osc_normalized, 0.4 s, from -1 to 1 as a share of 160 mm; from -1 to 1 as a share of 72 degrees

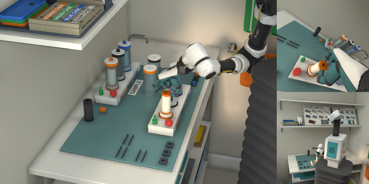R 313 -380 954, 3 1 -100, 51 -86 1, 18, tips 17 24 107, 17 68 108, 7 45 63, -10 42 56, -22 42 51. Base. Camera 1228 858 1889, -46 -72 -51, -84 54 -1

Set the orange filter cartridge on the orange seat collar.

[0.000, 0.000, 0.000, 0.000, 0.000, 0.000, 0.48, -0.006, -0.088, 0.024, -0.016, 0.097, 0.025, 0.000, 0.000, 0.000, 0.000, 0.000, 0.000, 0.000, 0.000, 0.000, 0.000, 0.000, 0.000]
